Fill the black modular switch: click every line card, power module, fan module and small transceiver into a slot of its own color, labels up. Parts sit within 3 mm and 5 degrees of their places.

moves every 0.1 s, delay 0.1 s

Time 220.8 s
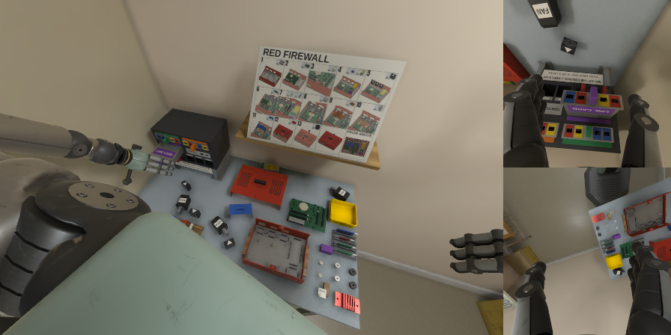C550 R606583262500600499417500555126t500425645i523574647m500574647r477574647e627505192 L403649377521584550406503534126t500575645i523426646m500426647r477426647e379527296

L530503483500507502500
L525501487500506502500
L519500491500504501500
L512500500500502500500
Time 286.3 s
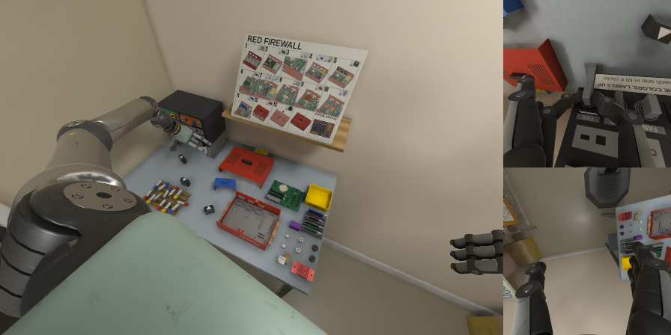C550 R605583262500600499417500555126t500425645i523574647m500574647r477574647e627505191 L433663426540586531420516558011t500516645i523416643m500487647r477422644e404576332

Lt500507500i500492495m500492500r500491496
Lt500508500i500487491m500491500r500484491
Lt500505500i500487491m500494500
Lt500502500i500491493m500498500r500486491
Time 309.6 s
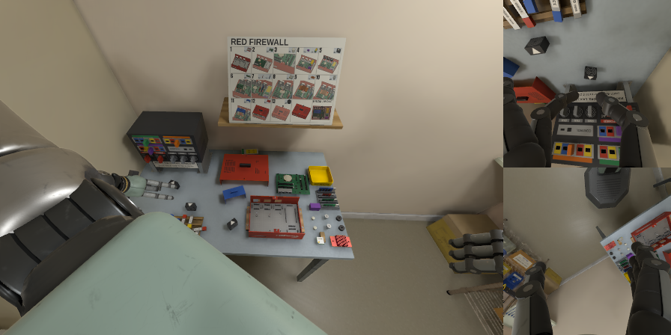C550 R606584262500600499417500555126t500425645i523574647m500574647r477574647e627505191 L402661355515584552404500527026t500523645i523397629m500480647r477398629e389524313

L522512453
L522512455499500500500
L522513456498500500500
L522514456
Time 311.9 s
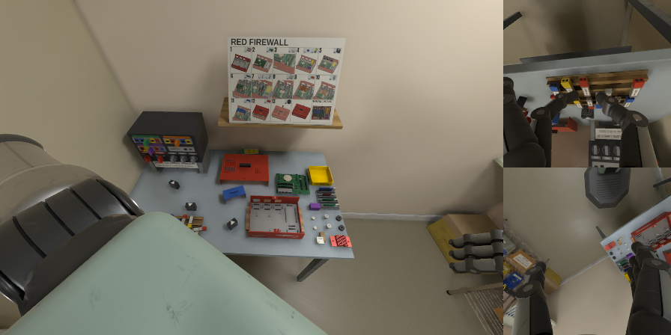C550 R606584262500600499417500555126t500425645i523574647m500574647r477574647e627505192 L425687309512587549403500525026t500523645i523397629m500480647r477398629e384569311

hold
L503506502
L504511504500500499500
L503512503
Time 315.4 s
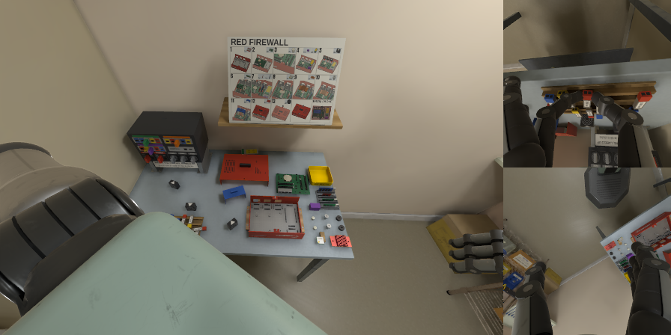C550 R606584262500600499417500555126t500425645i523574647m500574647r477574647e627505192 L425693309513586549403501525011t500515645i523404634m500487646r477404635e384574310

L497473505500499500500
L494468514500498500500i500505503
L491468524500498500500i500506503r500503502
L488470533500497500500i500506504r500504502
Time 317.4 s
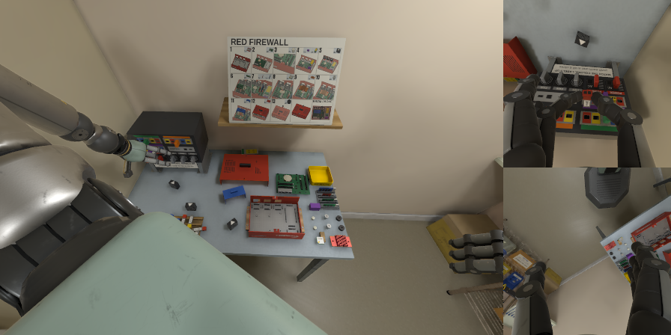C550 R605584262500600499417500555126t500425645i523574647m500574647r477574647e627505191 L398639381503587549400501504011t500515645i523422645m500487647r477421645e396508310

L500498516
L500499507
hold
hold
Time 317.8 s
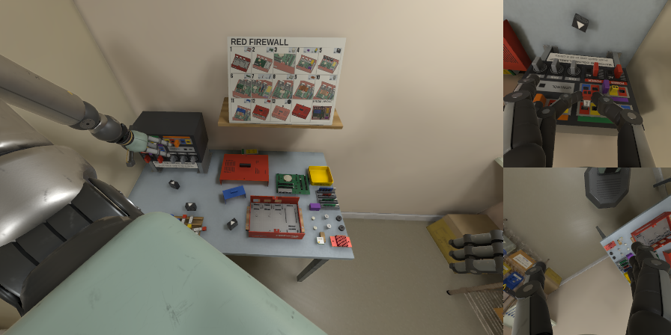C550 R605583262500600499417500555126t500425645i523574647m500574647r477574647e627505191 L397638389502587550400501503011t500515645i523422645m500487647r477421645e396510311

hold
L501499498
hold
hold
hold
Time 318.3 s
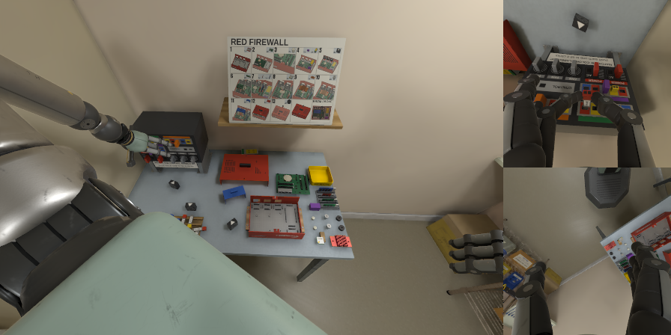C550 R605583262500600499417500555126t500425645i523574647m500574647r477574647e627505191 L397638389502587550400501503011t500515645i523422645m500487647r477421645e396510311

hold
hold
L500498498501502499500
L500498499502503498500
L500499500502503499500
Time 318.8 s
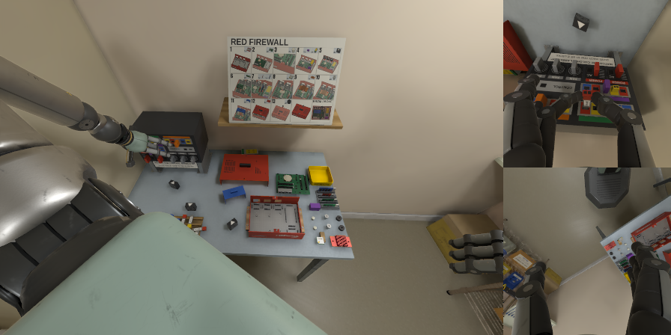C550 R605584262500600499417500555126t500425645i523574647m500574647r477574647e627505191 L397638389504586551400502505011t500515645i523422645m500487647r477421645e396510311

L500499500501502499500
L500499499501501499500
L500498499501501499500
hold
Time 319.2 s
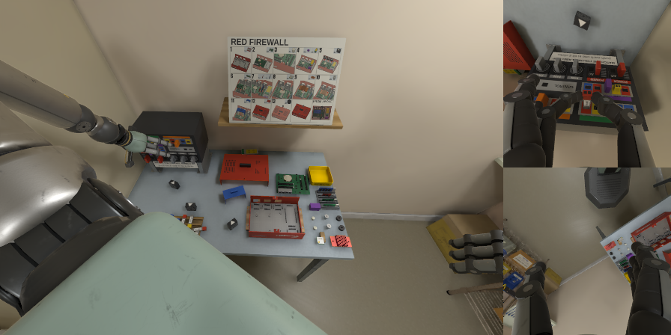C550 R605583262500600499417500555126t500425645i523574647m500574647r477574647e627505191 L397638389507585552400504508011t500515645i523422645m500487647r477421645e395511310

hold
L500499498
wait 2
L500499501
L500499504
L501499505
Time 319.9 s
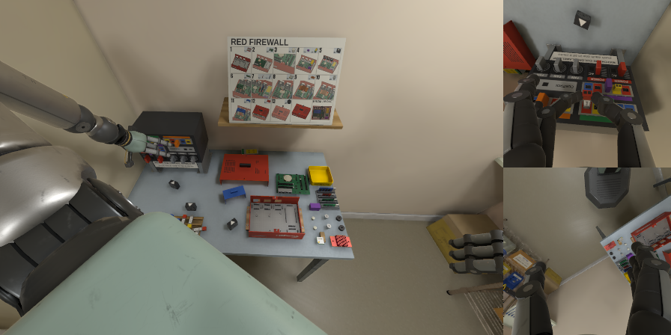C550 R605583262500600499417500555126t500425645i523574647m500574647r477574647e627505191 L397638390507585552400504508011t500515645i523422645m500487647r477421645e395511311

L501498504
hold
L501498501
hold
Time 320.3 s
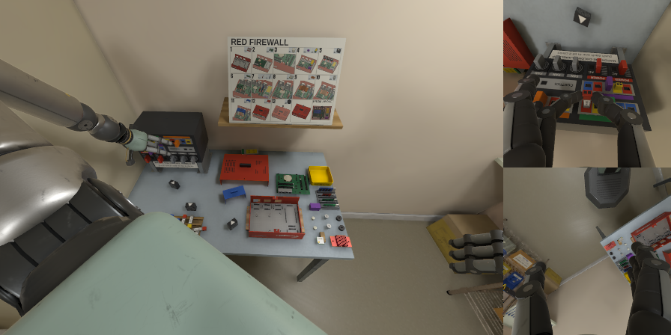C550 R605583262500600499417500555126t500425645i523574647m500574647r477574647e627505191 L397638392507585552400504508011t500515645i523422645m500487647r477421645e395512311

hold
L500499497
L500499493
L500499492
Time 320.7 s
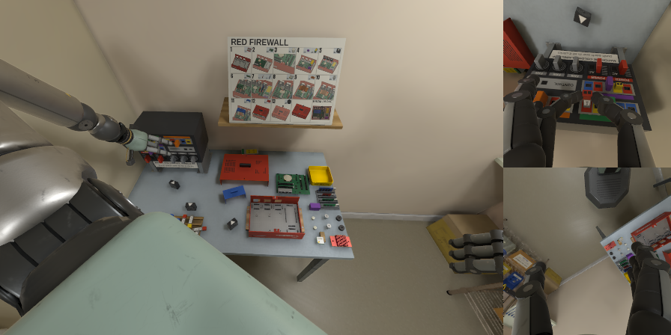C550 R606584262500600499417500555126t500425645i523574647m500574647r477574647e627505192 L398638391507585552400504508011t500515645i523422645m500487647r477421645e395512311

L500498494
L500498496
hold
L500499498
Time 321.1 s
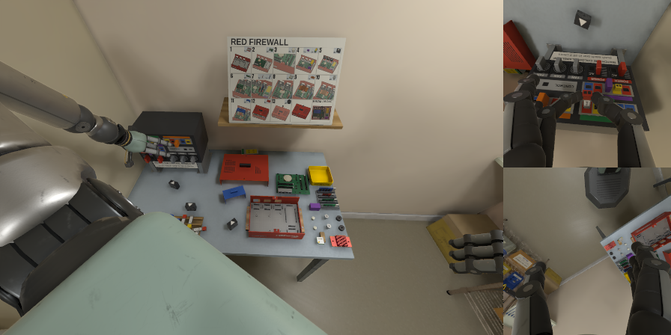C550 R605583262500600499417500555126t500425645i523574647m500574647r477574647e627505191 L397638389507585552400504508011t500515645i523422645m500487647r477421645e395511310

hold
hold
L500498501
L500498503
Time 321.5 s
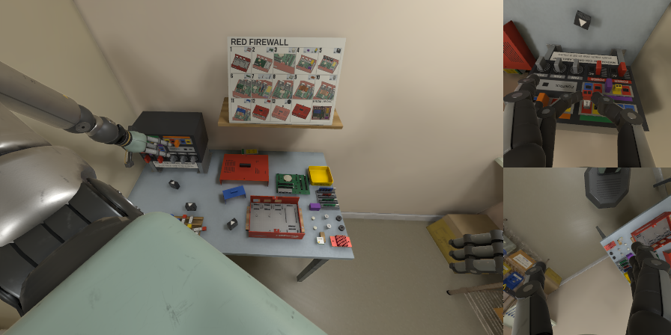C550 R605583262500600499417500555126t500425645i523574647m500574647r477574647e627505191 L397638389507585552400504508011t500515645i523422645m500487647r477421645e395511310

L500499504
L501499504
hold
hold
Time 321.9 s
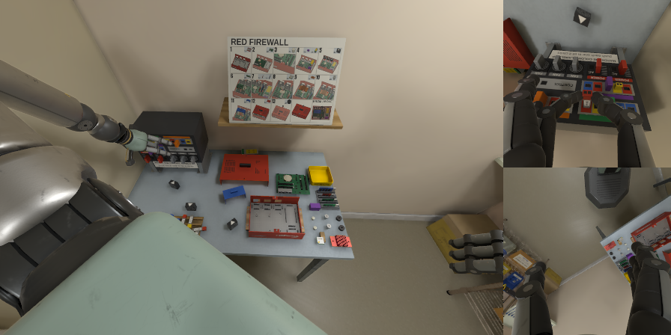C550 R605583262500600499417500555126t500425645i523574647m500574647r477574647e627505191 L397638391507585552400504508011t500515645i523422645m500487647r477421645e395512311

L500498496
L500499493
L500499492
L500498494
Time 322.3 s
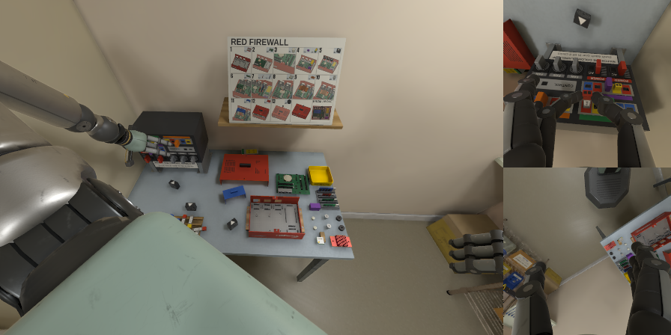C550 R605584262500600499417500555126t500425645i523574647m500574647r477574647e627505191 L397638390507585552400504508011t500515645i523422645m500487647r477421645e394512310

L500498496
L500499497
hold
hold
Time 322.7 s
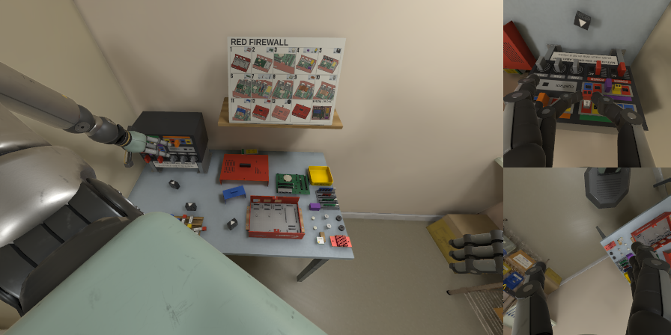C550 R605583262500600499417500555126t500425645i523574647m500574647r477574647e627505191 L397638389507585552400504508011t500515645i523422645m500487647r477421645e395511310

hold
L500498500
L500498502
L500499503
L501499503
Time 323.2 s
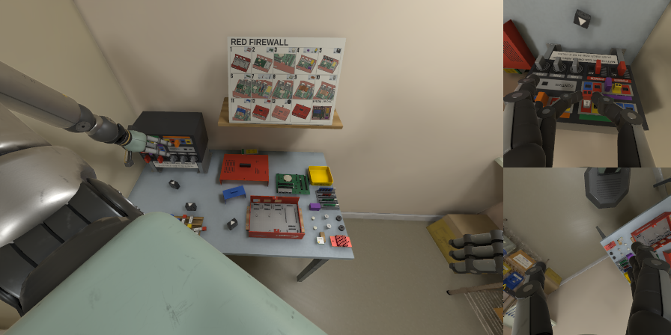C550 R605583262500600499417500555126t500425645i523574647m500574647r477574647e627505191 L397638390507585552400504508011t500515645i523422645m500487647r477421645e394512310

L501499503
L501498502
hold
L500498500
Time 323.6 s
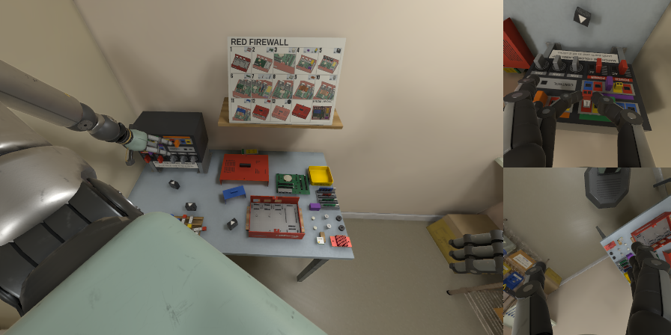C550 R605583262500600499417500555126t500425645i523574647m500574647r477574647e627505191 L397638392508585552400504508011t500515645i523422645m500487647r477421645e394512311

hold
hold
L500499501
L500499502
hold
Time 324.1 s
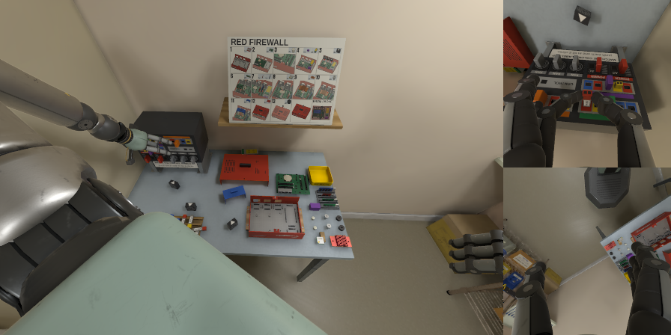C550 R605583262500600499417500555126t500425645i523574647m500574647r477574647e627505191 L397637392507585552400504508011t500515645i523422645m500487647r477421645e394512311

hold
hold
hold
L501499502501500501500
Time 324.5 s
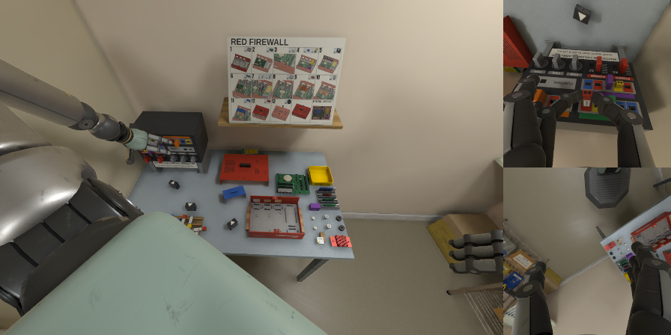C550 R605583262500600499417500555126t500425645i523574647m500574647r477574647e627505191 L397637393507585552400504508011t500515645i523422645m500487647r477421645e394512311

L501499506501500502500
L501500504501500502500
hold
hold
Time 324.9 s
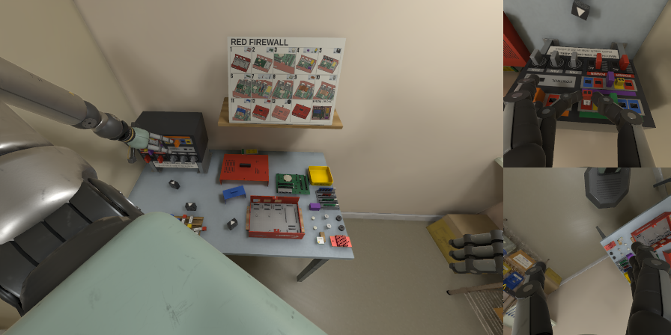C550 R605583262500600499417500555126t500425645i523574647m500574647r477574647e627505191 L397638395506585553400502508011t500515645i523422645m500487647r477421645e394513312

L500498498
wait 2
Lt500497499m500506498
Lt500501500m500501500
Lm500499500
hold
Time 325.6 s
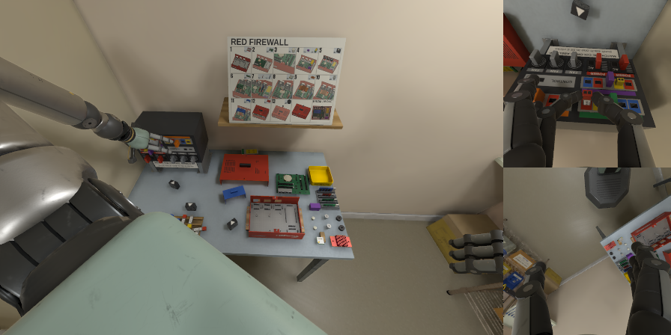C550 R605583262500600499417500555126t500425645i523574647m500574647r477574647e627505191 L397638395506585553400502508012t500516645i523422645m500486647r477421645e394513312

Lt500501500m500499500
Lm500499500
Lt500505500i500498499m500495500r500498499
Lt500505500i500487493m500495500r500488493
Li500486492r500483490
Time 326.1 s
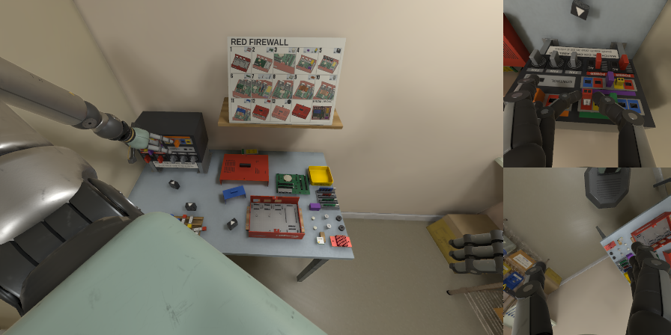C550 R605583262500600499417500555126t500425645i523574647m500574647r477574647e627505191 L397638395505585553400502508016t500518645i523422645m500484647r477421645e394513312

Li500486492r500483489
Li500487491r500489492
Li500489491r500494495
L500499493501501500500r500496497
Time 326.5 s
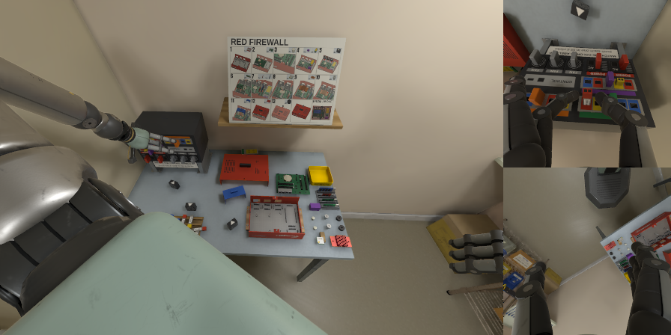C550 R605583262500600499417500555126t500425645i523574647m500574647r477574647e627505191 L397638395505585553400502508024t500522645i523405636m500480647r477403634e394513312

L500499484502504500500i500495496
L505499481503506501500r500496496
L513500484503506501500e502496499
L515501492503504501500e502499502
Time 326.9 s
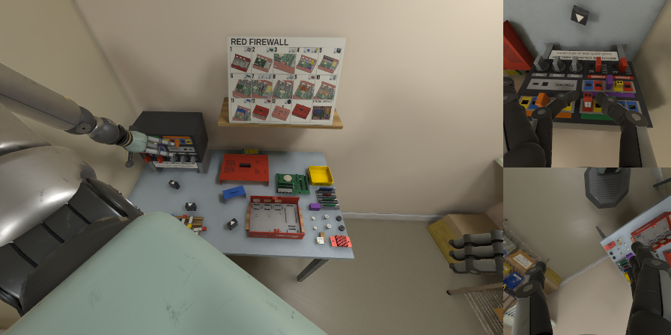C550 R605583262500600499417500555126t500425645i523574647m500574647r477574647e627505191 L398638390508583555401501513025t500522645i523397629m500480647r477400631e394512310

L511501501502502500500
L506500509
L502499514500501500500
L501499516
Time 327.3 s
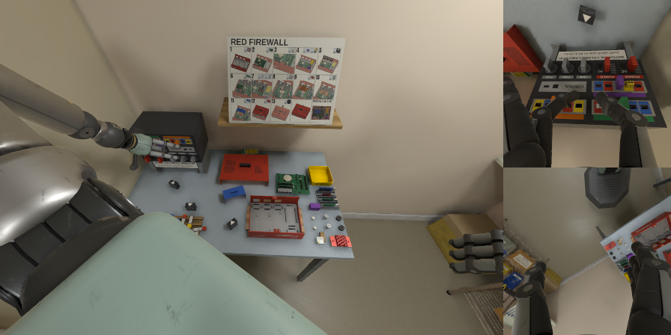C550 R605584262500600499417500555126t500425645i523574647m500574647r477574647e627505191 L403638390509582557401500517024t500522645i523397629m500480647r477398629e394512311

L501499516
L501499513
L501499511
L501498512
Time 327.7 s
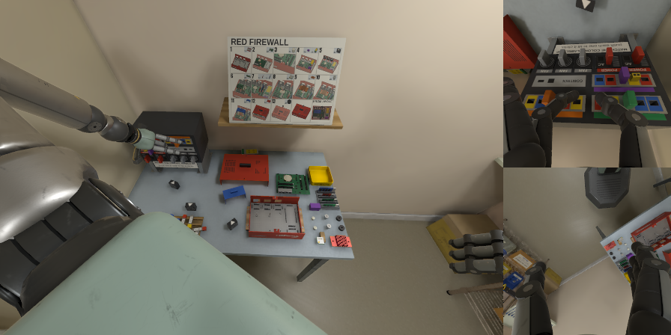C550 R605583262500600499417500555126t500425645i523574647m500574647r477574647e627505191 L403639397510582556402500517024t500521645i523397629m500480647r477398629e394515313

L502497516
L502497518t500504501
Lt500505502
Lt500507502
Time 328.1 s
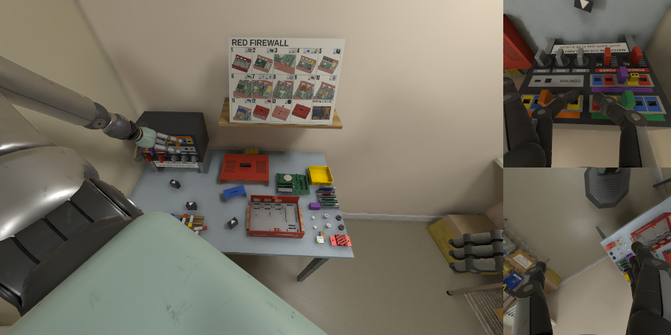C549 R606583263500600500417500555126t500425645i523574647m500574647r477574647e627505194 L403639400509583555401500516021t500518643i523397629m500480647r477398629e394517316

Lt500508503
Lt500509503
L504497509t500509504
L503497498t500510504
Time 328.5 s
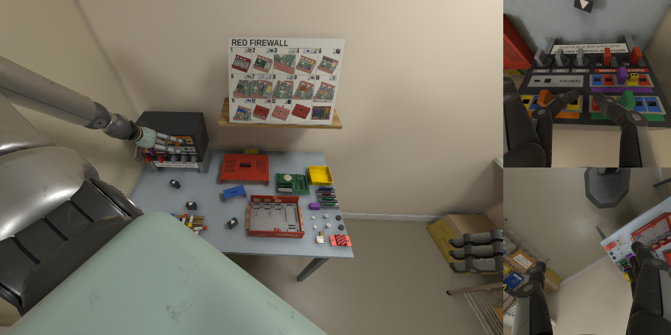C549 R606583262500600500417500555126t500425645i523574647m500574647r477574647e627505194 L402639400508583555401499516021t500518643i523397629m500480647r477398629e394517316

L502499483
L502503465501501500500t500507502
L505508452500499500500t500499500e502489493
L510512449500497500500t500496499e501495497
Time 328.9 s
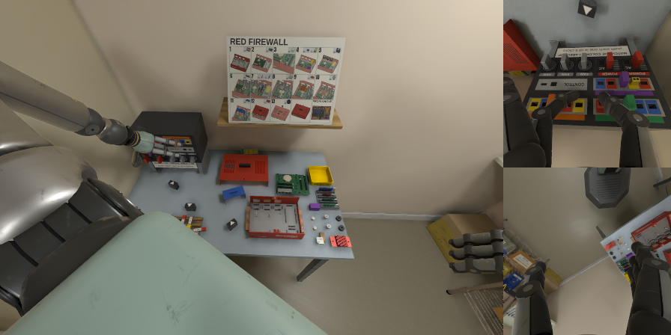C550 R606584262500600499417501555126t500425645i523574647m500574647r477574647e627505191 L404640390509582556401499517030t500527647i523397629m500480647r477398629e394513310

L514518449499497500500t500495498
L515521452499497500500
L513522455498496500500
L512523454498496500500
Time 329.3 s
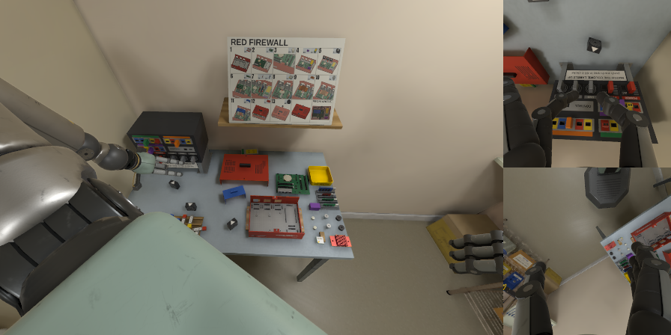C550 R605583262500600500417500555126t500425645i523574647m500574647r477574647e627505192 L409647371507583556401499513026t500523645i523397629m500480647r477398629e393513311

L508522454499496500500
L504522452499496500500
L499522451498496500500
L495522452498496500500
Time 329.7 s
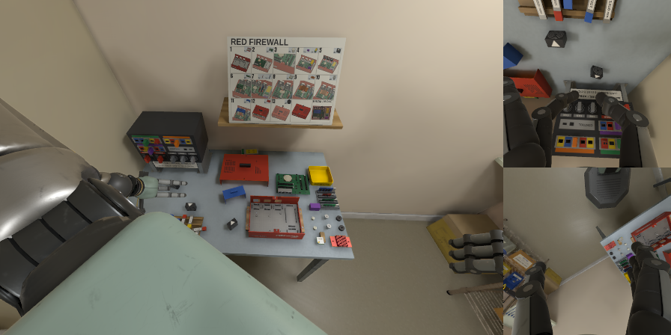C550 R605584262500600499417500555126t500425645i523574647m500574647r477574647e627505191 L412658348503584554400500505025t500523645i523397629m500480647r477398629e389524312

L491522453499496500500
L488522454499496500500
L486522454499496500500
L486522455499496500500
